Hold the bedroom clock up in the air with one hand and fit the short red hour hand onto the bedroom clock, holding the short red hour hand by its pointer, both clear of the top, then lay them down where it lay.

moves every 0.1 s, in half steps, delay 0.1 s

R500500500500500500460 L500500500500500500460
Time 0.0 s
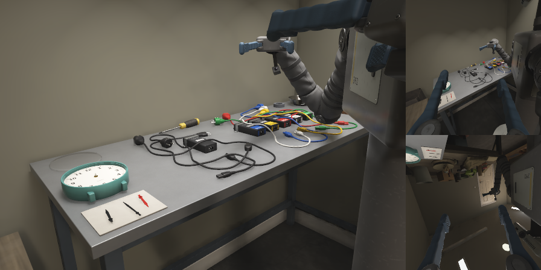C517 R542506476466507406594501466124e615568535 L536502349480510597594530516124e568575300

R493506496503500503460 L493506504498498499460
R480516489509498506460 L484516514493496496460
R461530475517496513500 L468530527488494491500
R439546464526494519500 L453544539481490487460
R423558455533492525500 L437558550475488483460
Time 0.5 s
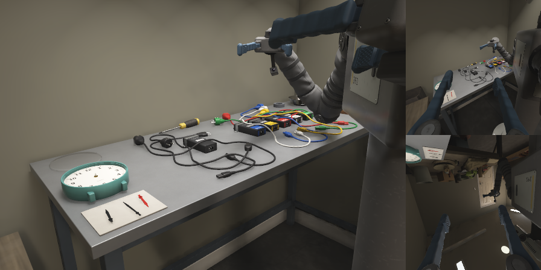C517 R539508473468510406595507468124e612566537 L533505351478514597594528517076e569575299

R414566451538492528500 L429568558470484482460
R408570447540492529460 L422574562466484479460e494472467
R406572447542492529460 L421578564466482479480e482466464
R404574446541492531460 L419578564466482479500e468460465
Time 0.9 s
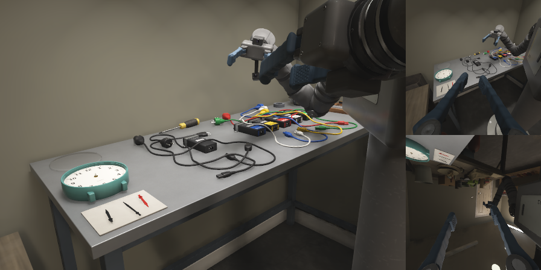C517 R526518465470524408594526477084e602559542 L521515360474532591596521520015e569571294

R404574446543492532460 L419578564466480481500e458454464
R404572446543492532460 L419578566466480481500e443446467
R404572446543492532460 L419578566466480481500e429440471
R404572446541492531472 L419578564466482479500e416436480
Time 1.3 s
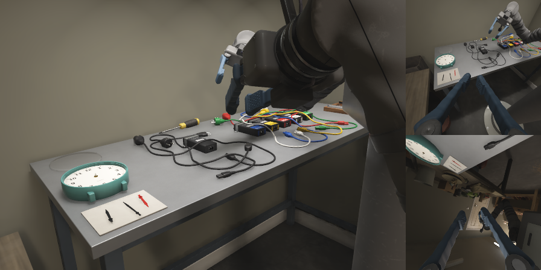C517 R511530457470539413589545490015e588554543 L509527371471551581596514525015e561563289

R404572446541492531500 L419578564466482479500e404436494
R404572446541492531500 L418576561466482479500e396440510
R402570446541490531500 L417576563466480481500e389446529
R402570448543490532500 L418576561466480481500e387452547
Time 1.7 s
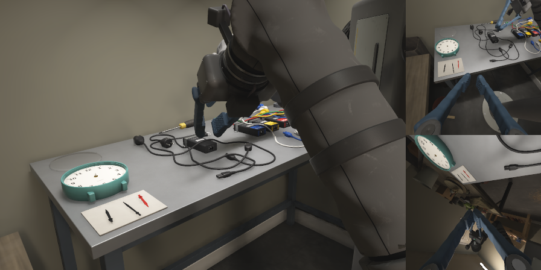C517 R496541448467552421580560506000e573552539 L496540381472569567595507532015e545553289

R402570448543490532500 L419576564466480481500e389458562
R402570448543492534500 L419576564466482481500e392462575
R402570446541492533500 L421574564466482479500e395454578
R402570446541492533500 L421574564466482479500e397438577
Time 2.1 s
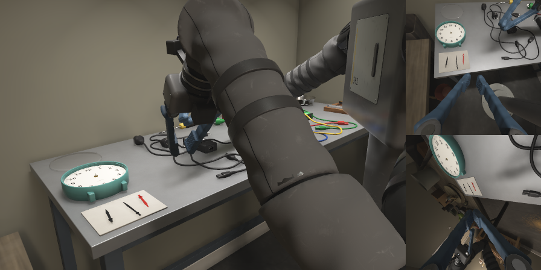C517 R481553439461563432567569526000e560550532 L483552391475583551592503540015e528547299

R402568446541492531500 L421574564466482479500e402422576
R402568446541490531500 L421576564466482481500e408414577
R402568446541490531500 L422576562467484483500e417422588
R413574444538492528500 L432578555472486487500e435442582
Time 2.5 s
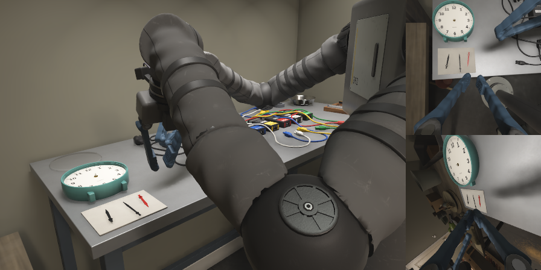C517 R465564431454569444554572544000e549549522 L471564401483593533588500548015e513535312

R430582443529494524500 L446578548482490491500e459474570
R455582449520496518500 L464572536
R476572457 L476558529
R489550470505500505500 L487540519
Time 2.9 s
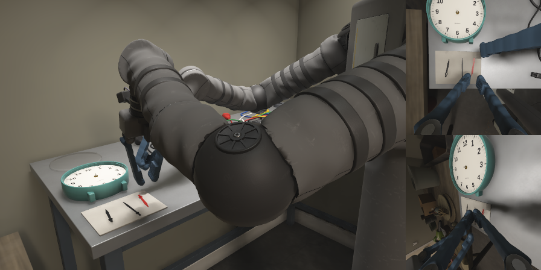C517 R455576423447571453543570558000e544551512 L463576408487597522585500552015e507532321

R496528483
hold
L499502502
hold
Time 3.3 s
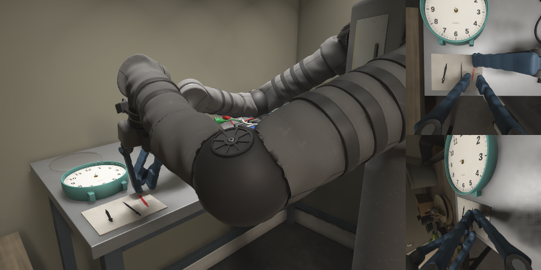C517 R454581420446571454542570558000e544553510 L461579410486597522585500553015e507533323

hold
hold
R492514498 L497514503
R487528495e502516484 L497526505e501504502
R485536494e505518481 L494536507e501504504
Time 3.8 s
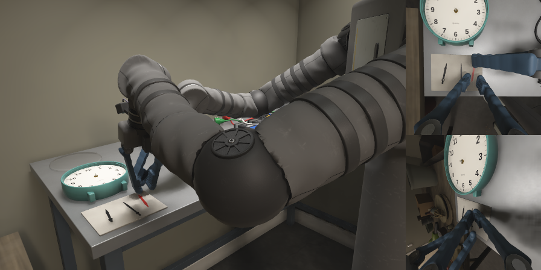C517 R453583419446571454542570558000e544554509 L461581410486597522585500553015e507534323

R489532495 L495536505e499502502
R494526498 L495532503
R498520499 L497528503
L499520502
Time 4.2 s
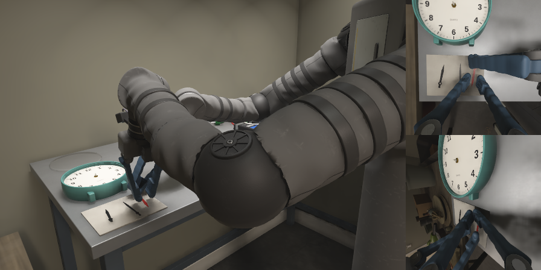C517 R452587419446571454542570558000e545556507 L460586411486597522585500553015e508535323

hold
hold
hold
hold
hold
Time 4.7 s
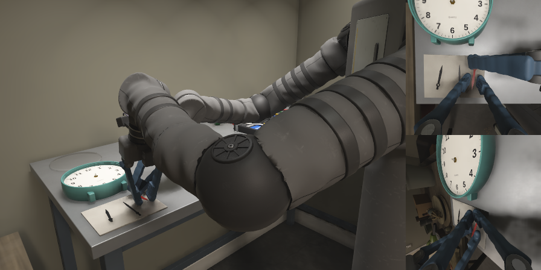C517 R452588419446571454542570558000e545557507 L460588411486597522585500553015e508535323

hold
L500500500500500500485
R500502500
hold
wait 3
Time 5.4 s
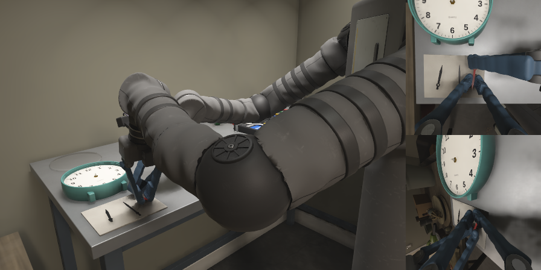C517 R452588419446571454542570558000e545557507 L460588411486597522585500553005e508535323

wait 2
R503482505
R505460512 L500498500
R508424527 L501488496
R509404537500504500500 L504476493
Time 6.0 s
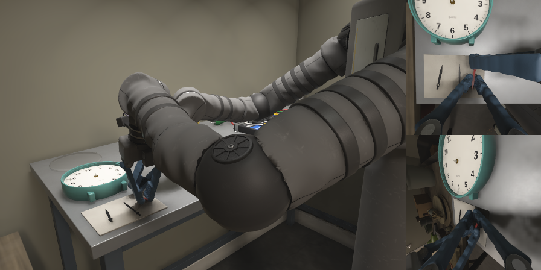C517 R453583420446571454542570558000e544554509 L460587411486597522585500553005e508535323

R505412538499516498500 L507462489
R499438529497530497500e482456520 L510452486
R491468518495544495500e475456508 L511438482
R485490511495550495500e467448502 L510428478
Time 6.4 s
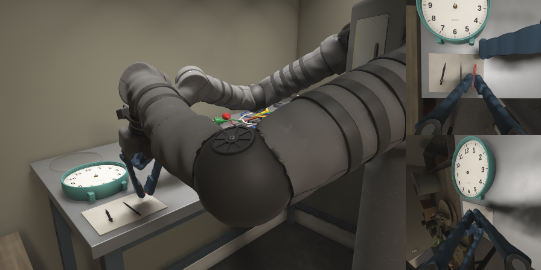C517 R453572425442571461550570551000e542547514 L462581409486596522585500553005e507532321

R484502506495552495500e454416503 L500414475502502501500
R483508504495552495500e442382501 L488408474504504501500
R484510506495552495500e436360492 L467410477508508502500
R483510508495554495500e438362476 L447416480510510503500
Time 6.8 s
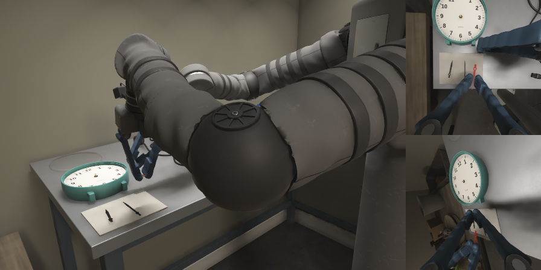C517 R450572426434572477564569533000e534532514 L461567405486596524586500551005e506524317

R483510510495554495500e443380458 L432422482512512503500
R483508510495554495500e451402444 L425424485513512505500
R485508511495554495500e457426435 L423426484514512508500
R486508507495554495500e460438430 L423428486514514508500
